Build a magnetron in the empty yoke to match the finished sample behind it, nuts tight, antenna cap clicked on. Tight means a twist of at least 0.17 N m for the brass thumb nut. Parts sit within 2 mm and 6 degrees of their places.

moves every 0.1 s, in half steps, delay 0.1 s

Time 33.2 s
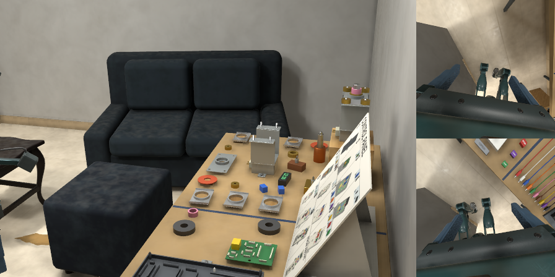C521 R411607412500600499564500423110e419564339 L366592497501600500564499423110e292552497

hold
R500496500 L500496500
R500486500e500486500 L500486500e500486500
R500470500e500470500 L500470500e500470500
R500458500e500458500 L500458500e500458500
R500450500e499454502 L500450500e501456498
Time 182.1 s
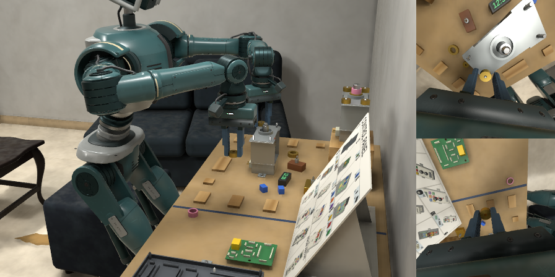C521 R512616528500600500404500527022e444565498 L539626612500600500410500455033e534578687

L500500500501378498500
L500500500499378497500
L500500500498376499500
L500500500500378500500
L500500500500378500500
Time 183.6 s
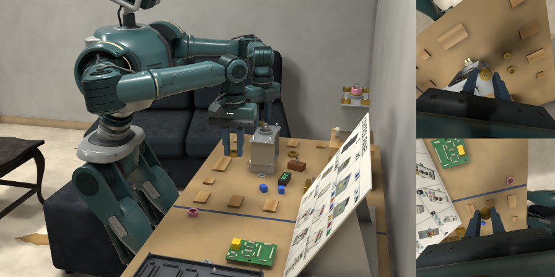C521 R512616528501600500404501527022e444565498 L539625612500600500571500571033e534580687

L500500500500378500500
L500500500500378500500
L500500500500376500500
L500500500501378498500
L500500500501380498500e501498498
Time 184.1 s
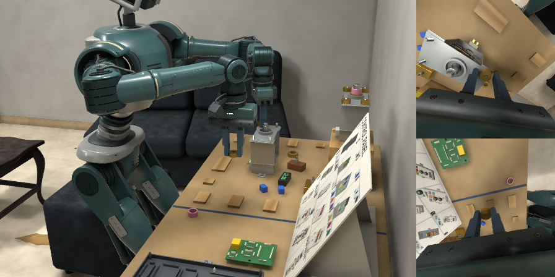C521 R512616528500600500404500527022e444565498 L539625612500600500467500594033e534582686

L500500500500378500500
L500500500500378500500
L500500500500386500500
L500500500501428498500
L500500500500472500500
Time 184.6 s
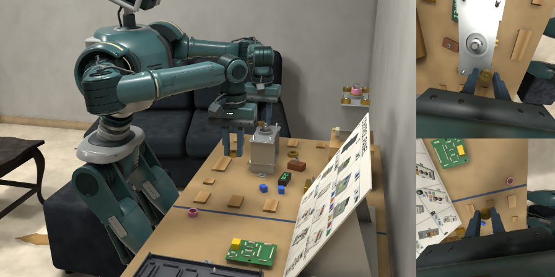C521 R512616528500600500404500527022e444565498 L539625612500600500403500525033e534582686

hold
hold
L500500500500550500479
L500500500500600500500
L500500500500620500500
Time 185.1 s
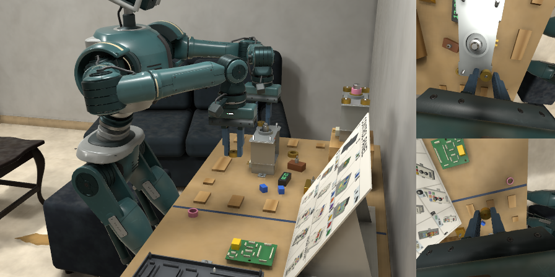C521 R512616528500600500404500527022e444565498 L539625612500600500411500546026e534582686

L502500501500622500500
L502500501500622500500
L502500501500622500500
L503500499499620502500
L503500499499622502500
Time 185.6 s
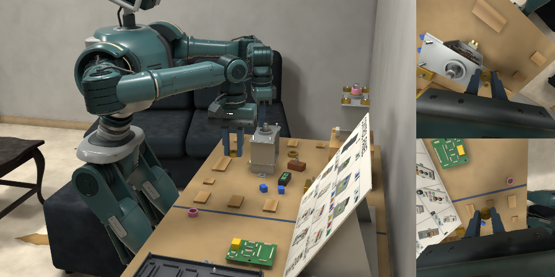C521 R512616528501600500404501527022e444565498 L538625612500600500514500599023e534580687

L503500499500622500500
L503500499500622500500
L503500497499622502500
L503500497499622502500
L501500496497622501500
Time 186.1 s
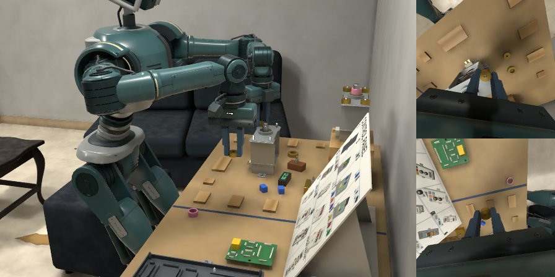C521 R512616528501600500404501527022e444565498 L539625612500600501591500541023e534579687

L501500496497622501500
L501500496499622502500
L501500496499622502500
L499500496499622504500
L499500497499622504500
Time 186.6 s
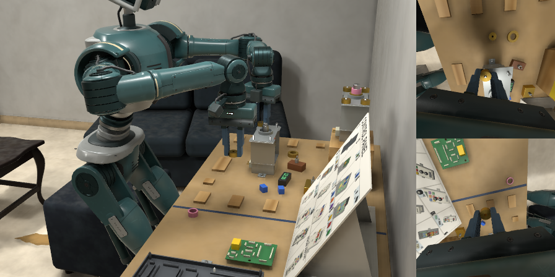C521 R512616528501600500404501527022e444565498 L539626612501600500577500436023e534579687

L499500497499622502500
L499500497499622502500
L499500497501622503500
L499500497501622503500
L498502499500622500500
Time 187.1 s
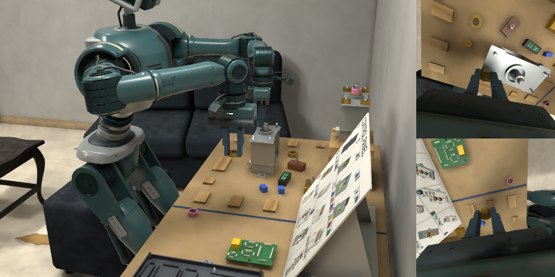C521 R512616528500600500404500527022e444565498 L539626612500600500466500406023e534578687

L498502499500622500500
L498502499499624502500
L500502500501606503510
L500502500502522501500
L500500500500432500500
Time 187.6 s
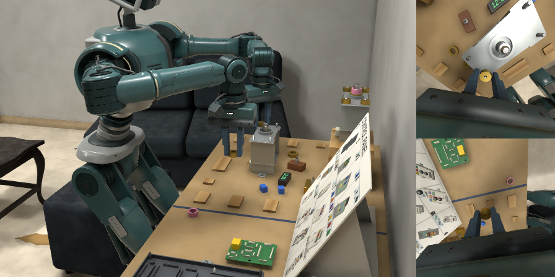C521 R512616528500600500404500527022e444565498 L539626612500600501408500462033e534578686

L499498502498388499500
L499500502500378500500
L500500500500376500500
L501500498501376498500
L500500500501378498500
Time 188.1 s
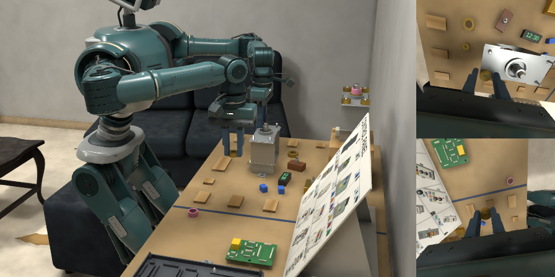C521 R512616528500600500404500527022e444565498 L539626612500600500490500400033e534578687

L500500500501380498500
L500500500498378499500
L500500500498378499500
L500500500501378498500
L500500500501378498500
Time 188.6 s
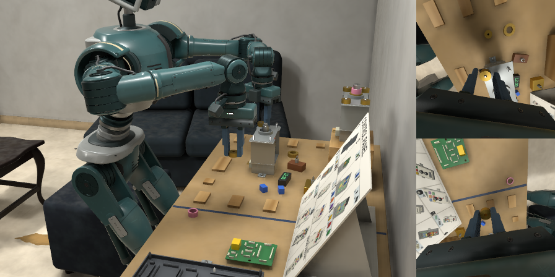C521 R512616528500600500404500527022e444565498 L539626612500600499579500439033e534579687

L500500500500378500500
L500500500500378500500
L500500500501378498500e501494498
L500500500501380498500
L500498500500378500500
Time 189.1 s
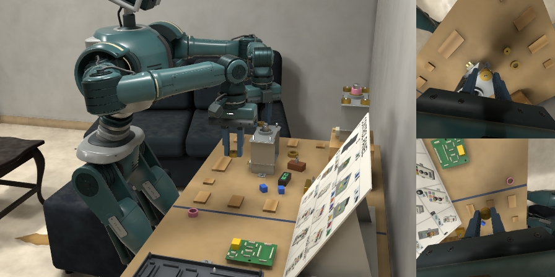C521 R512616528500600500404500527022e444565498 L539626612500600500584500554033e534579687

L500500500500378500500
L500500500501378498500
L500500500501378498500
L500500500501378498500
L500500500501378498500
